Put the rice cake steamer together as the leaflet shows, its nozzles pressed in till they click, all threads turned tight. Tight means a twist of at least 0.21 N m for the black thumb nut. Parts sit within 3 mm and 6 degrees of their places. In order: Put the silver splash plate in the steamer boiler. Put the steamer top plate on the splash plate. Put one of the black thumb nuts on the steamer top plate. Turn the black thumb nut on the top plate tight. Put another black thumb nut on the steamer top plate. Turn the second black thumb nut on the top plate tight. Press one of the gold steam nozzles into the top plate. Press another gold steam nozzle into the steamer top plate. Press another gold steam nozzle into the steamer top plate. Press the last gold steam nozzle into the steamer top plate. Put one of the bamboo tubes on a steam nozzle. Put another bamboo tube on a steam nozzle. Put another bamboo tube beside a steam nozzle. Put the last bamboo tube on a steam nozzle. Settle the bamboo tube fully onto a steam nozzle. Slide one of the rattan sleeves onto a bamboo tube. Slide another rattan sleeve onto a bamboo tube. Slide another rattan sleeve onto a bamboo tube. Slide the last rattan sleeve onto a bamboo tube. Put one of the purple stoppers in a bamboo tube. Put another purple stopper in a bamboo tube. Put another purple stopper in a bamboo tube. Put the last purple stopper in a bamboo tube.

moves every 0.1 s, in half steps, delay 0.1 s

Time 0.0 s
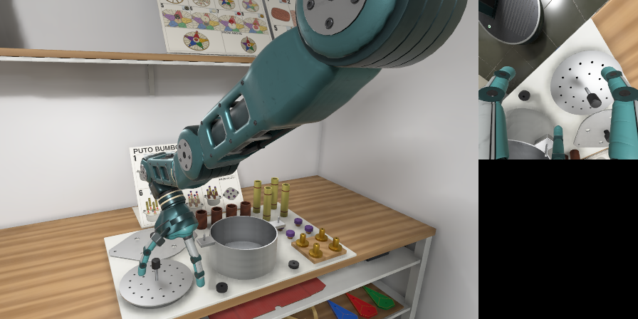C517 R462617419500600500428500569148t500416653i573542653m427542653e484535381

hold
R493496505504502500500t500506500i495497500m505497500
R482490516512508501500t500512500i490494500m510494500
R464478530524516503500t500511500i490494500m510494500
R445466542534524506500t500509500i491495500m509495500
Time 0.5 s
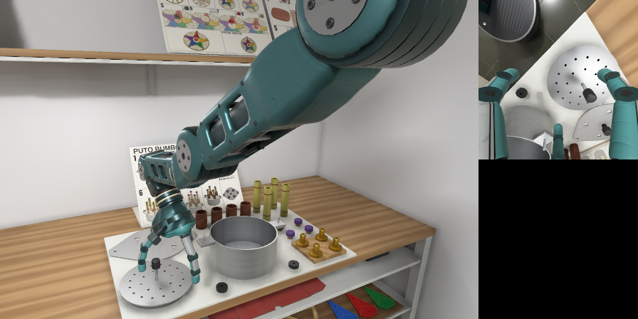C517 R459616421500600506431495572134t500424653i565538653m435538653e484535380

R433456547541532509500t500506500i491495500m509495500
R427448546543538511500t500505500i491495500m509495500
R427444540543540515500t500505500i491495500m509495500
R428438532540540518500t500507500i491495500m509495500
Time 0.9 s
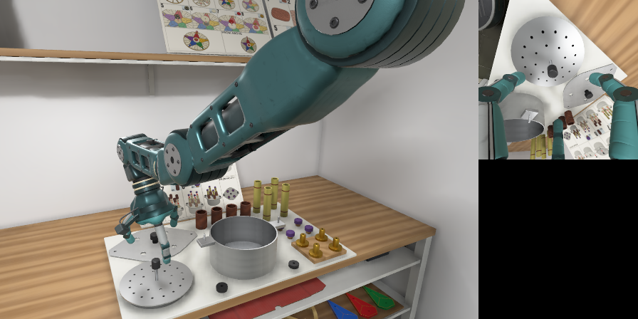C517 R445605432499593536452468581113t500433653i555532653m445532653e480536376

R434438517534542522500t500508500i491495500m509495500
R437438507531546526500t500508500i490494500m510494500
R442442496527546527500t500508500i490494500m510494500
R446444482521546528500t500508500i490494500m510494500
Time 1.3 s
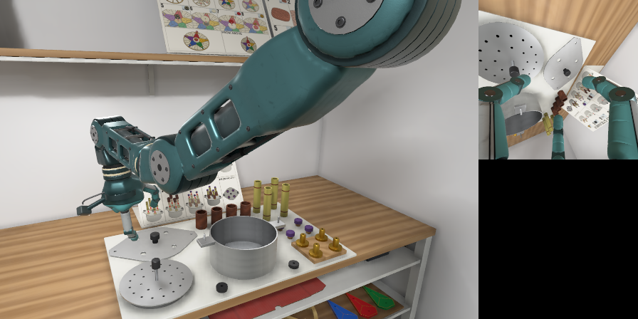C517 R430592436501581559487441580090t500442653i544525653m456525653e475537371

R451452469517548530500t500508500i490494500m510494500
R456460457511548531500t500508500i495497500m505497500
R464468446504548533500t500511500i495497500m505497500
R469476436501548532500t500512500i496498500m504498500
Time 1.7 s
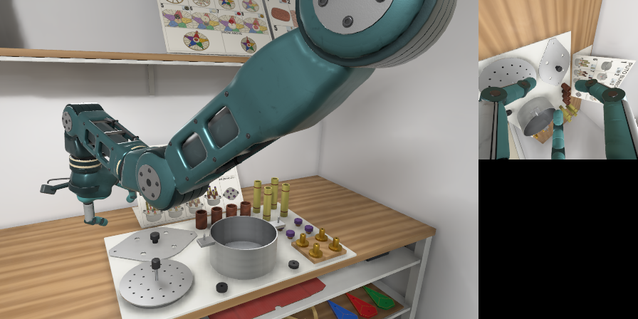C517 R420581429506575566529435570069t500452653i535520653m465520653e472540364

R476488425497548532500t500501499i497498499m503498499
R481496415491546531500t500508498i487492496m513492496
R486504408485544531500t500504500i499500500m501500500
R491510402481542528500t500508499i494496498m506496498
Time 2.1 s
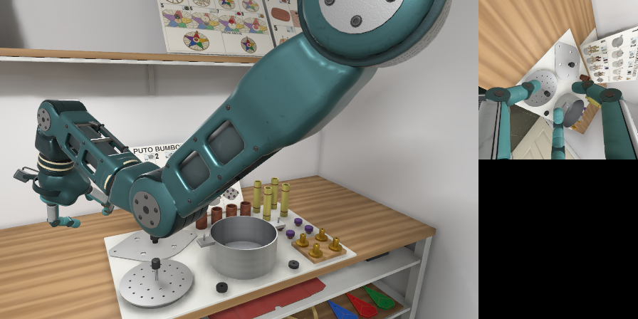C517 R415579412510580560566450556050t500461652i527515651m473515651e473546356

R497516397477540526500t500513497i488493496m512493496
R501518396475538523500t500500501i504502501m496502501
R505520396474536521500t500497501
R509520396472534519500
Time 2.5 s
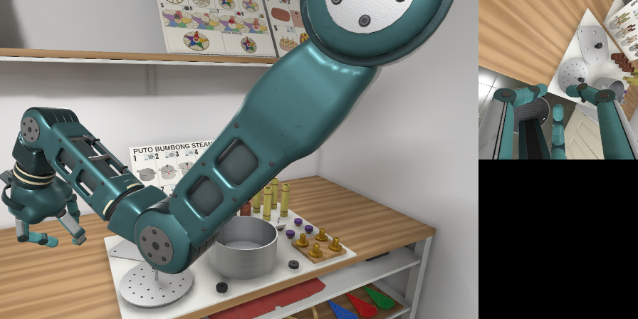C517 R414583388509590542588473539039t500469651i523513651m477513651e477554346

R513520395468532517500
R517518395468530515500
R519514397468528513500
R521510404469526511500
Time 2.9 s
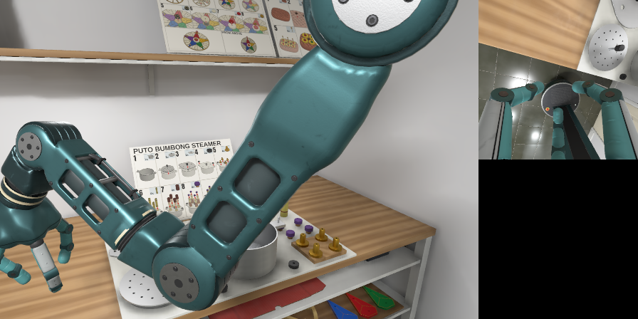C517 R417587365504598519597492521054t500465652i531518652m469518652e484560338

R517508421473522507500
R512506445479514504500
R507504471488508503500
hold
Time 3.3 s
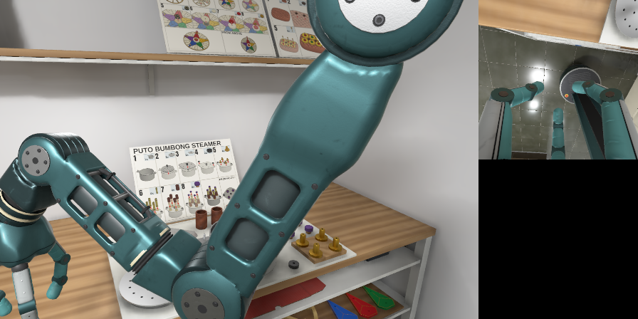C517 R420588349500600501600500508054t500465652i531518653m469518653e491565333

R500500498
R500500500
hold
B500500498
B500500493
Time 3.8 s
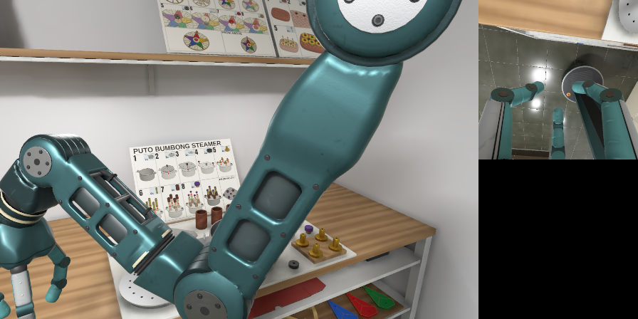C517 R420588348500600500600500507054t500465652i531518653m469518652e492565333

B500500486
B500500478
R500500502 B500500471
B500500465
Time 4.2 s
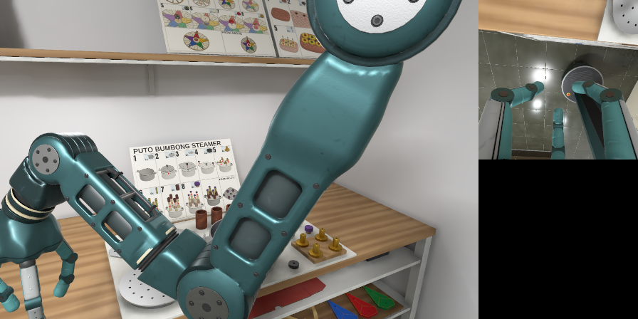C517 R422588353500600500600500503054t500465652i531518653m469518652e493565335

B500500459
B500500453
R502500502 B500500447
B500500442
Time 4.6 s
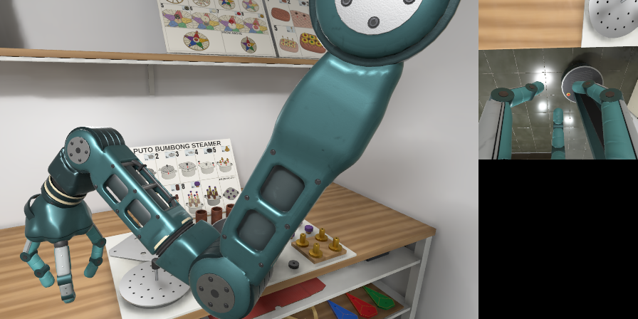C517 R428588367500600500600500491054t500465652i531518653m469518652e496565340

B500500437
B500500432
B500500428
B500500425
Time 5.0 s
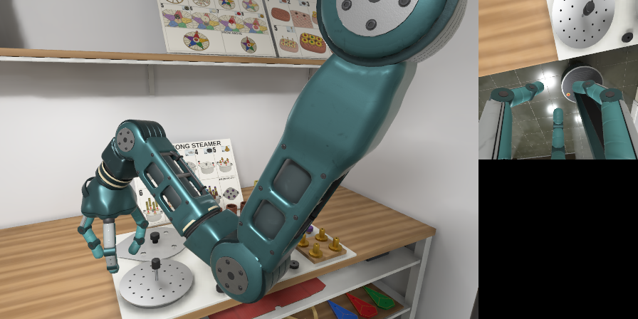C517 R441588387500600500596500472054t500465652i531518653m469518652e503565348

B500500422
B500500420
B500500418
B500500417
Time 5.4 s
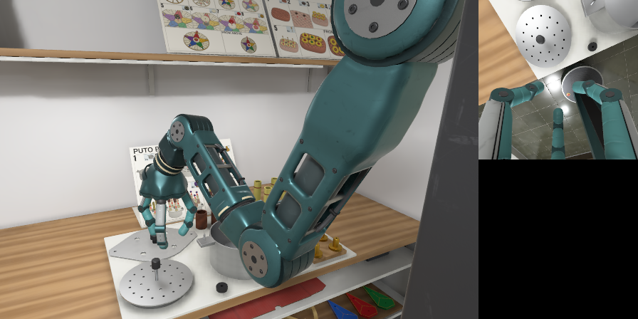C517 R462588408500600500587500451054t500465652i531518653m469518653e513565355

B500500416
B500500416
B500500417
B500500418
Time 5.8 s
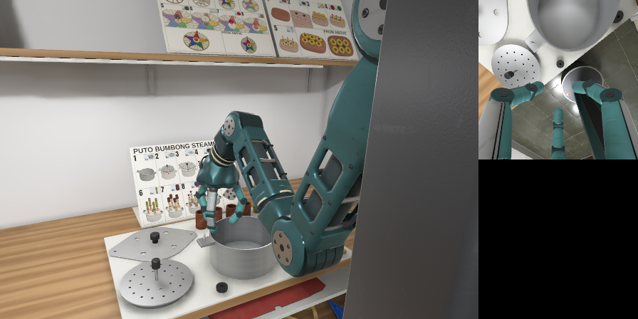C517 R490588424500600500572500430054t500465652i531518653m469518653e526565360

B500500419
B500500422
B500500425
B500500429
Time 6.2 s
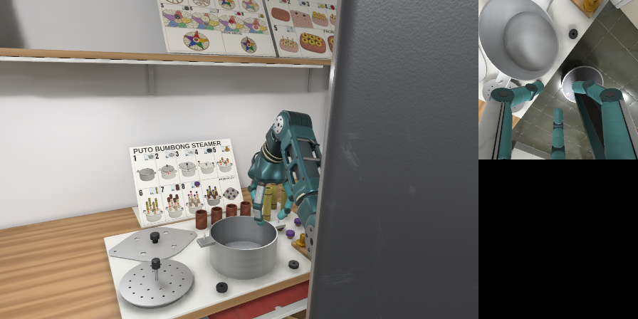C517 R519588433500600500553500415054t500465652i531518653m469518652e538565362

B500500433
B500500437
B500500442
B500500448
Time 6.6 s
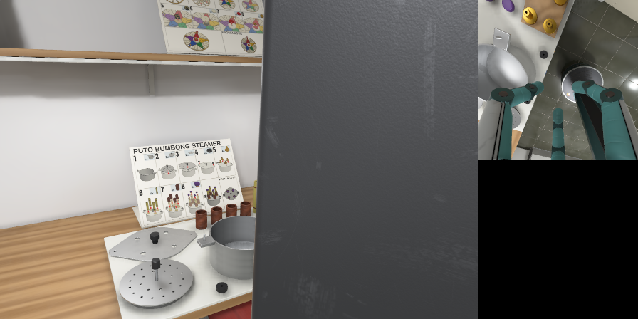C517 R545588434500600500534500406054t500465652i531518653m469518652e549565361

B500500454
B500500460
R498500500 B500500466
B500500473
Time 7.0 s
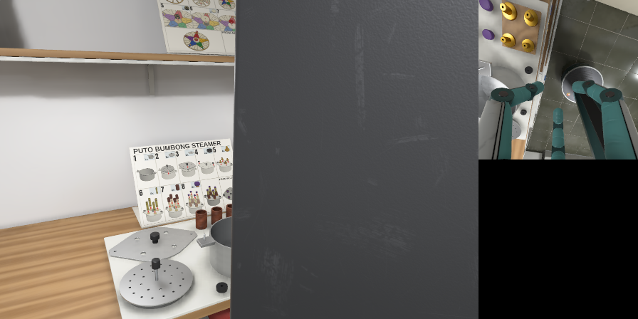C517 R563588432500600500520500402054t500465652i531518653m469518652e557565359

B500500480
B500500487
R498500502 B500500494
B504500498
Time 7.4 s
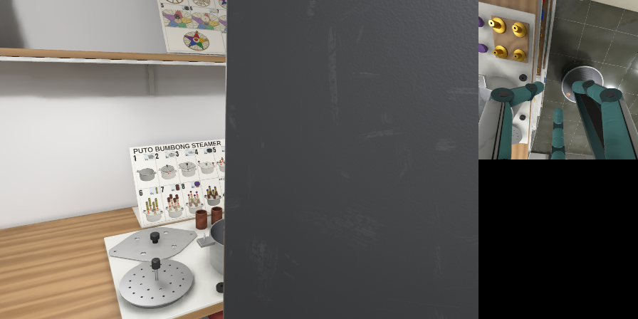C517 R571588430500600500514500401054t500465652i531518653m469518653e560565357

B514500500
R502500502 B528500500
B540500500
B549500500
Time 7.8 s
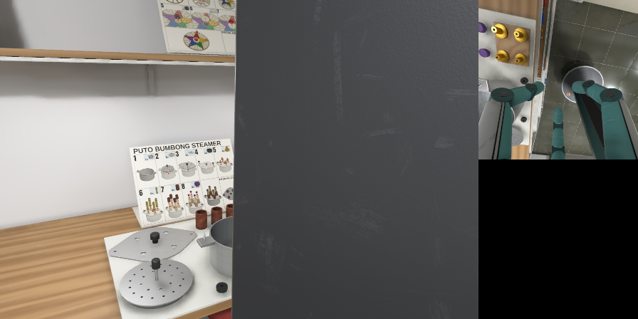C517 R574588433500600501513501401054t500465652i531518653m469518652e564565362

B556500500
B561500499
B563500499
B562500499
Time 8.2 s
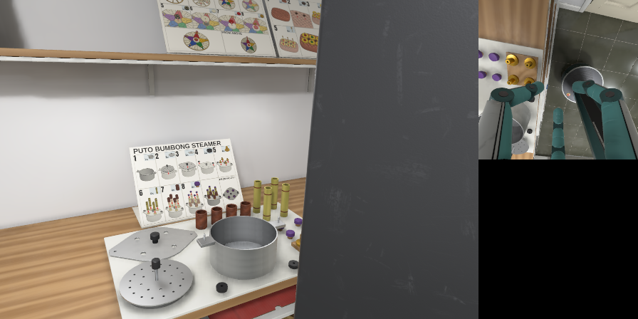C517 R591588453500600500513500401054t500465652i531518653m469518652e579565380

B558500499
B551500499
B541500499
B530500499
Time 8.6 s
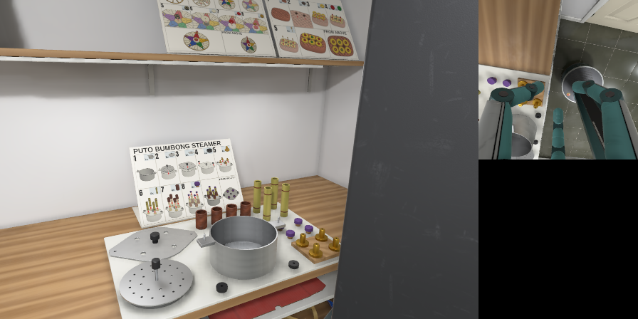C517 R608589472500600500513500401054t500465652i531518653m469518652e596565399

B518500500
B506500502
B500500509
B499500520
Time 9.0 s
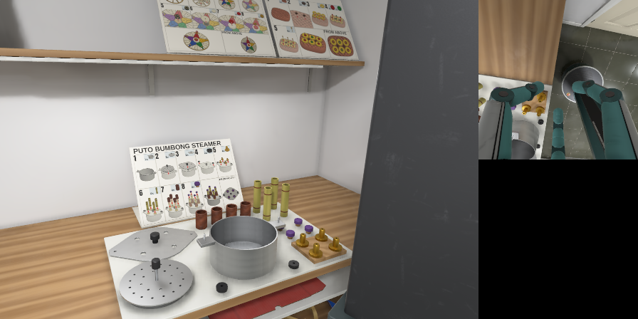C517 R614589479499600500513500401054t500465652i531518653m469518652e602565406

B499500533
R500502502 B500500544
B500500553
R498500502 B500500562
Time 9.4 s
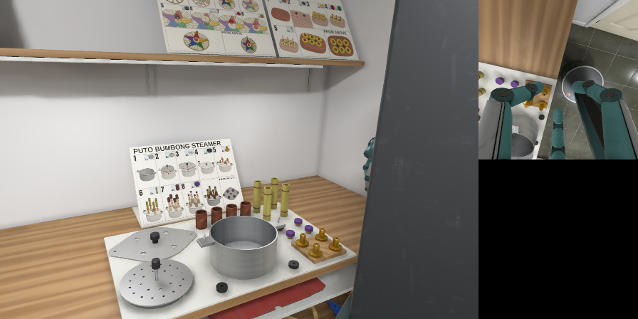C517 R602588480500600500522500402054t500465652i531518653m469518652e597565407

B500500568
B500500573
B500500576
R500500500 B500500577
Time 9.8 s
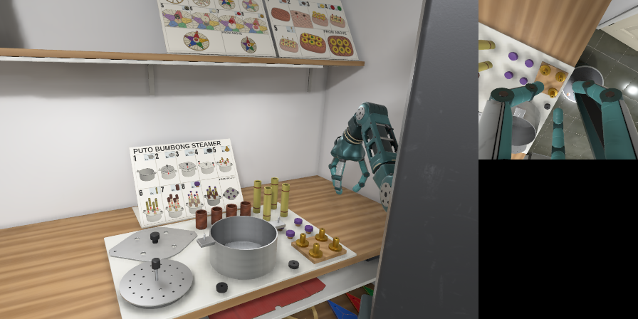C517 R576588482500600500541500409054t500465652i531518653m469518652e587565410

B500500577
B500500574
B500500570
B500500563
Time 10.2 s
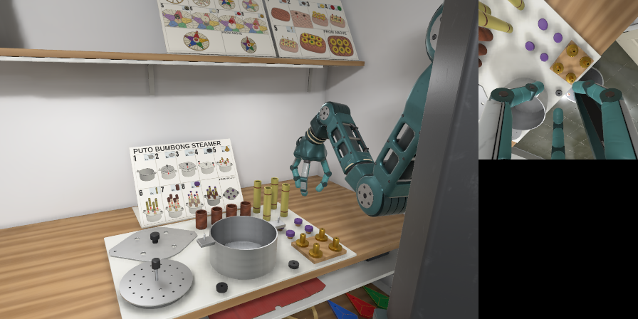C517 R547588478500600500561500421054t500465652i531518653m469518653e574565410

B500500554
B500500546
B500500536
R502500500 B500500524
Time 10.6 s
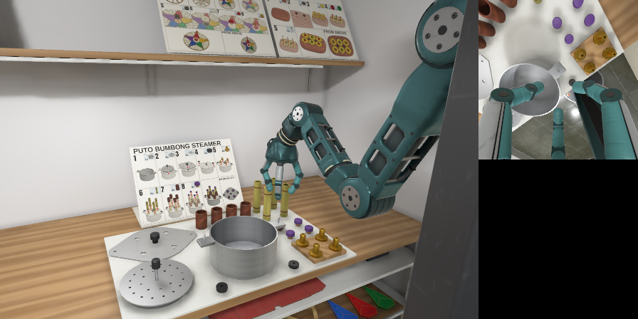C517 R527588471500600500574500432054t500465652i531518653m469518652e565565408

R502500500 B500500512
R504500502
hold
hold
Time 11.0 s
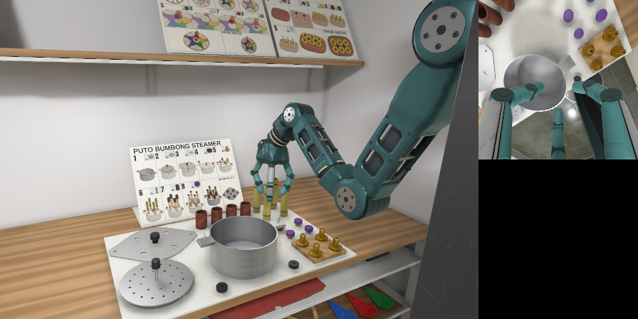C517 R522588468500600500577500436054t500465652i531518653m469518652e563565407

hold
hold
R496500498
R485504492500496500500
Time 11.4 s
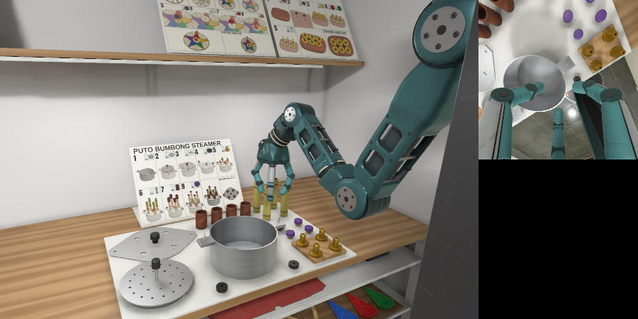C517 R522588468500600500577500436054t500465652i531518653m469518652e563565407

R468510482500492500500t500502500i499499500m501499500
R441518469500488500500t500503500i495497499m505497499
R420524457500482500500t500501500i498499500m502499500
R409528452500480500500t500503500i496498499m504498499
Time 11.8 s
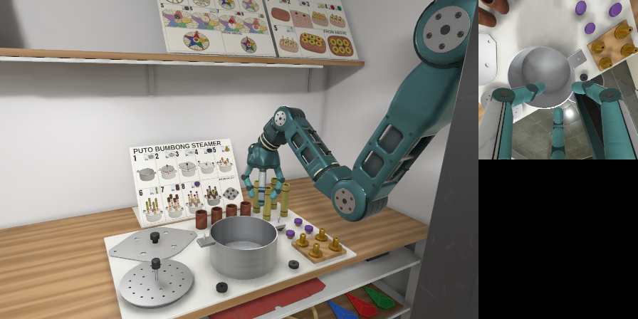C517 R513591463500600500581500441049t500467652i528516652m472516652e561565406

R405528449500478500500t500508498i491495497m509495497
R405528449500478502500t500501500i499500500m501500500
R405528449500478502500t500504499i494496499m506496499
R405528449500480502500t500499501i503502502m497502502
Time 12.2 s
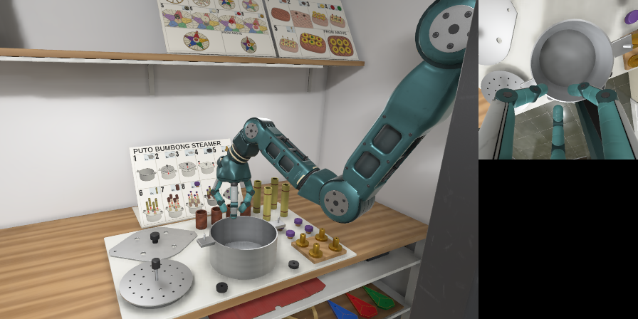C517 R492598452500600500590499456039t500471651i524514651m476514651e554564403

R405528449500480502500t500502500i497498500m503498500
R403528451500478502500t500499501i502501501m498501501
R403528451500478502500t500502500i497498499m503498499
R405528449500478502500t500507497i490494496m510494496
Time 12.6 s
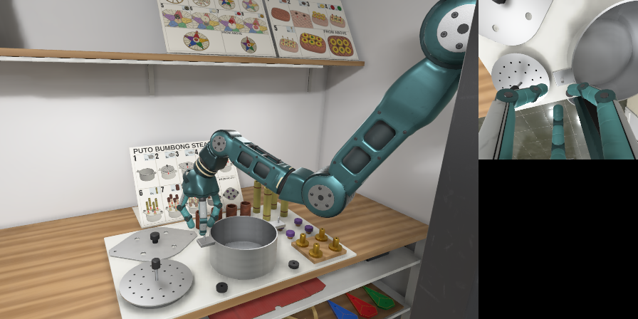C517 R471604442501600500596499471038t500471652i523513652m477513652e543560402

R407528452500480502500t500503501i499500501m501500501
R412528454500482502500t500503499i497498499m503498499
R426530462502484502500t500497502i505503503m495503503
R450526476502488502500t500499501
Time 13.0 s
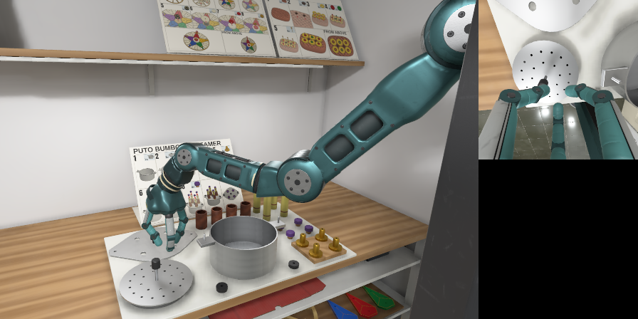C517 R451611431501600500599499485029t500476651i519511651m481511651e530552401

R475520489500494502500
R490510497
R498502500
R502500500500500502500
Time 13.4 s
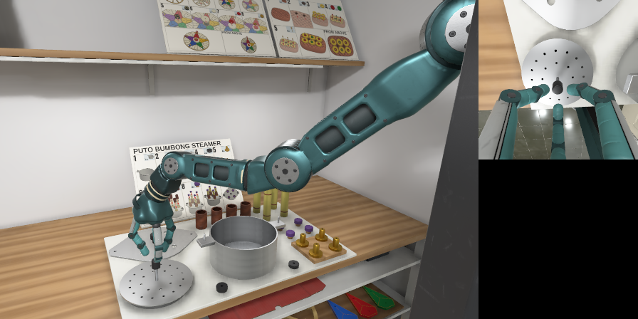C517 R446614429501600500599499489034t500474653i522513653m478513653e523547401

hold
hold
hold
hold
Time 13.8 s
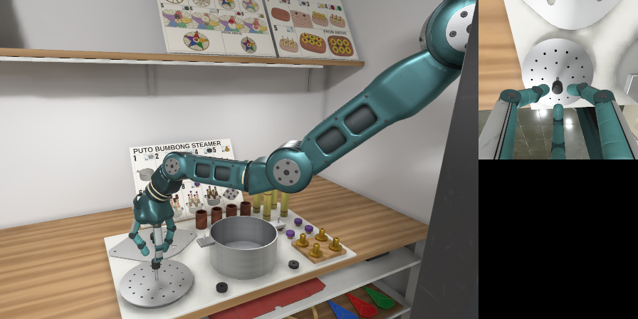C517 R446614428500600500599500489034t500474653i522513653m478513653e524547401

R500506502
R498514502
R498524502
R498532500
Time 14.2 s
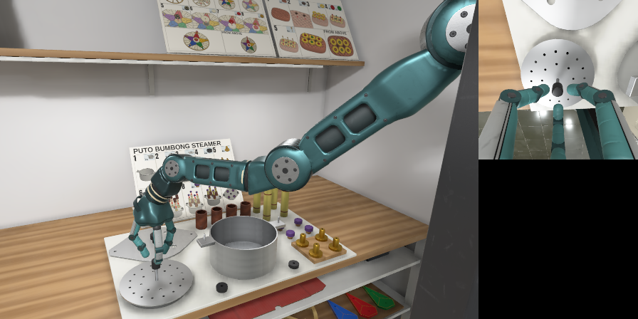C517 R446616429500600500599500489034t500474653i522513653m478513653e523546401

R498530500
R500520500
R502510500
hold
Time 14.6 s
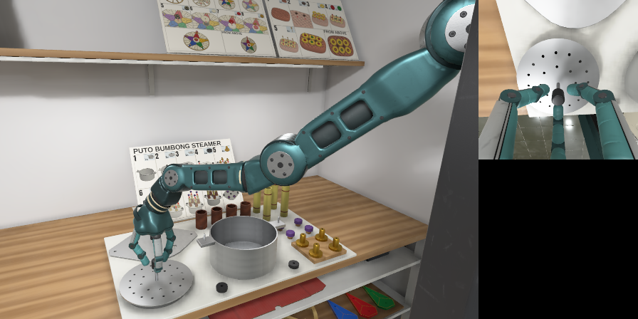C517 R446622429500600500599500489034t500474653i522513653m478513653e521544402

hold
Rt500503500i497498500m503498500
Rt500505500i495497500m505497500
Rt500505500
Rt500505500i495497500m505497500
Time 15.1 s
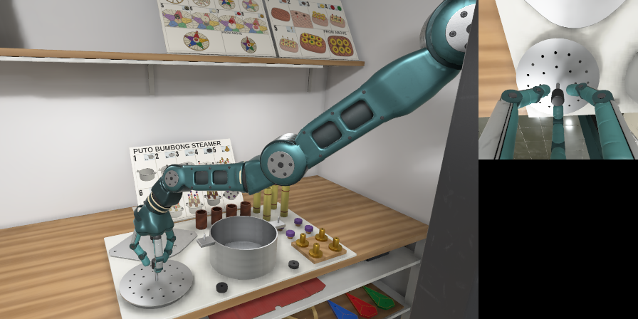C517 R446622429500600500599500489030t500477653i520512653m480512653e521544402

Rt500505500i495497500m505497500
Rt500503499i496497498m504497498
Rt500509495i488493493m513493493
Rt500512494i486492491m516491491
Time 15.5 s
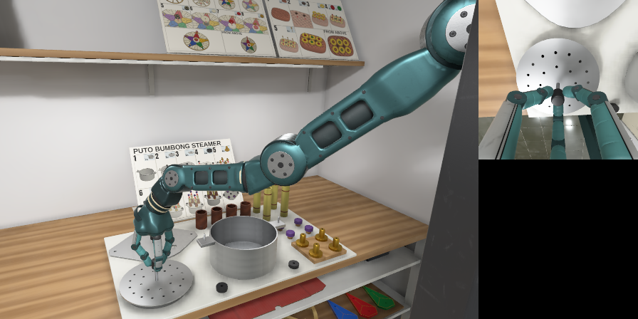C517 R446622429500600500599500489019t500482653i515509653m484509653e521544402

R500496500t500510495i488493493m514492492
R498482500t500511495i486492492m516491491
R498464500t500512494m516490490
R500438500i485491491
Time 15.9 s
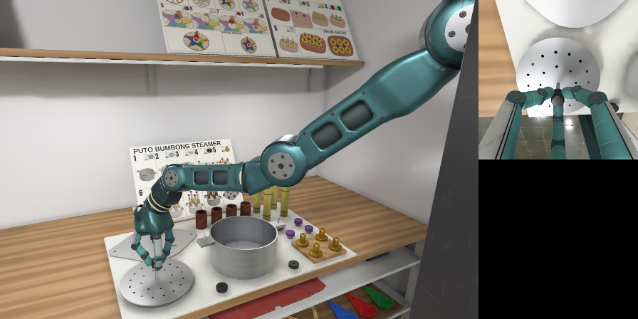C517 R446621429500600500599500489016t500483652i513508651m485508652e522545402

R504414500t500514493i483490490m519489488
R511404505500502500500t500516492i481489488m521488487
R525410515500504500500t500518490i479487485m523486484
R545426527500508498500i479488486
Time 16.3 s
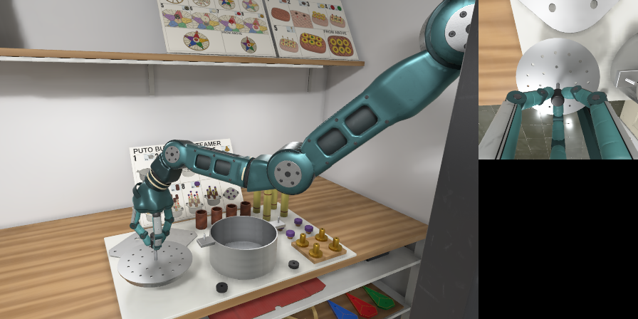C517 R447605429499600500599501489015t500483651i513507651m486508652e525548401

R564440537500512498500
R576450544498514498500m523486484
R583458549498516500500
R589470552500518500500t500518490i478487485m524486483
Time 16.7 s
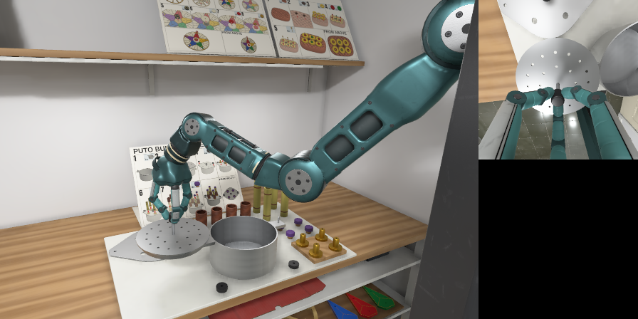C517 R459591436500600500598500481015t500484651i513507651m486508652e532553403

R591482550500518498500
R591490552500516498500m524485483
R591498552500516498500
R591510552500518498500m524485483
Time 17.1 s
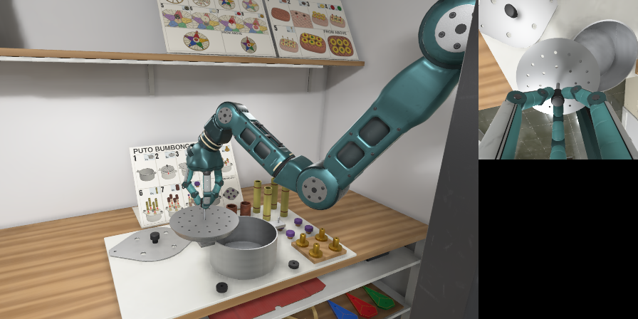C517 R478587447499600500595501469015t500484651i513507651m486508652e543558405

R587520550500516498500
R576526544500514498500
R563530535500512500500
R540526522500508500500
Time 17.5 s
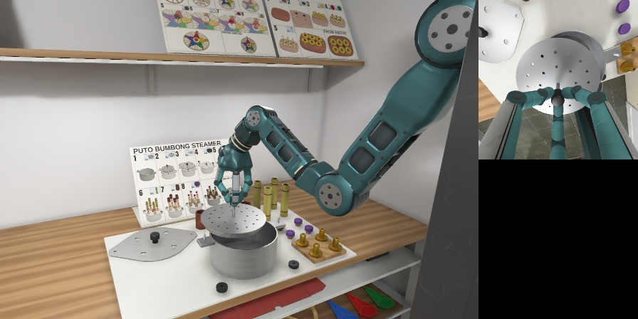C517 R497591458500600500590500457015t500484651i513507651m486508652e553562406

R521518510
R508508503
hold
R500498500
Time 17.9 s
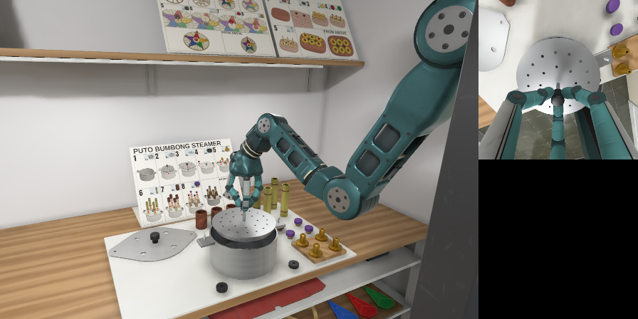C517 R503595461500600500589500454015t500484651i513507651m486508652e557564406

hold
R500498500
R500498500500502500500
hold
R500498500500500500500
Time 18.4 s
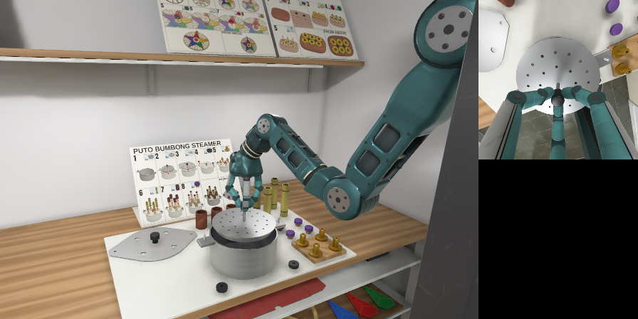C517 R503596461500600500588500453015t500484651i513507651m486508652e557564406

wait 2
R502500498
R502502498
R500506498
R500512500t500519490i479487486m524485483
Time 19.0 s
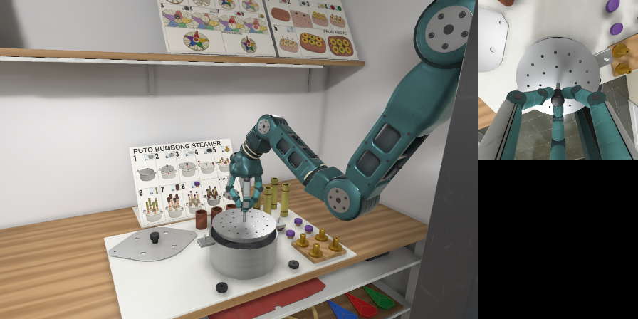C517 R503596461500600500589500454015t500484651i513507651m486508652e557564405

R500528500m524485483
R500546500m524485483
R500564500m524485483
R502572498m524485483
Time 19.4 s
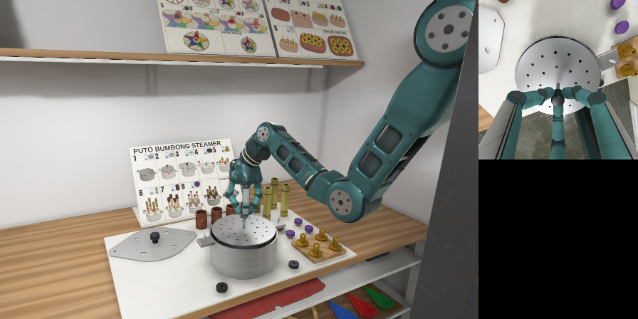C517 R503603461500600500589500454015t500484651i513507651m486508652e558565404

R502566498m524485483
R500552500m524485483
R500536500t500518490i479487486m523485483
R500522500m523485483
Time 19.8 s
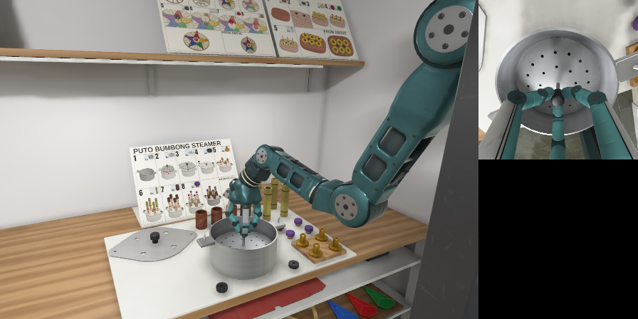C517 R503617461500600500589500454015t500484651i513507651m486508652e560566402

R502512500i479487486m523485483
R502508500m524485483
R500504500t500519490i479487486m524484483
Ri479487486m524484483
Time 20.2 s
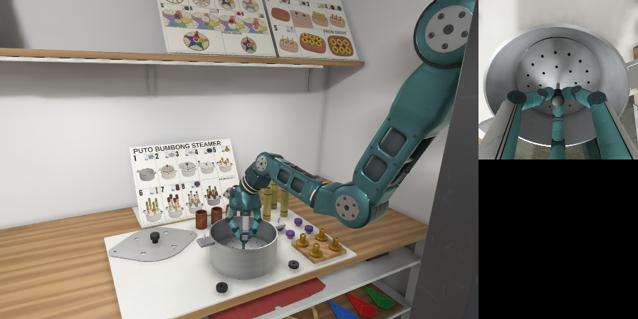C517 R503621461500600500589500454015t500484651i513507651m486508652e560566401

Ri479487486m524484483
Ri479487486m524484483
R500500500t500514492i484490490m518488488
Rt500505498i494496497m507496497
Rt500499500i501500500m499500500
Rt500499500
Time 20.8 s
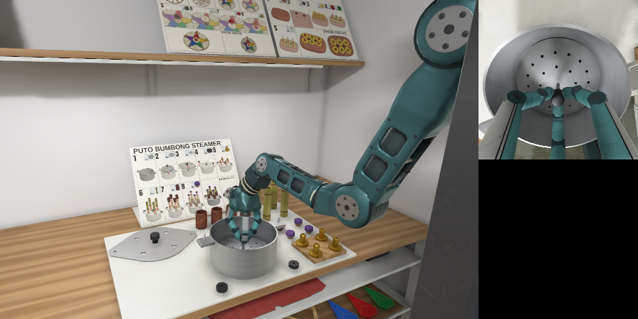C517 R503621461500600500589500454017t500483652i514508651m485509652e560566401

Rt500498500i501501500m499501500
Rt500498500i502501500m499501500
Rt500495500i505503500m495503500
Rt500495500i506504500m494503500
Ri505503501
Rt500498501m498501500
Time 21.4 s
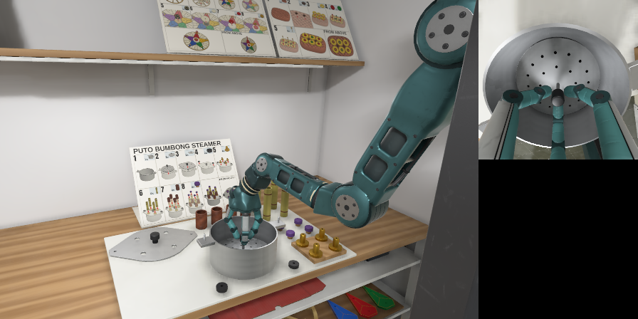C517 R503622461500600500589500454028t500477652i518511651m480511652e560566401

Ri502501501
R500498500
R500496500t500499500
R500484500
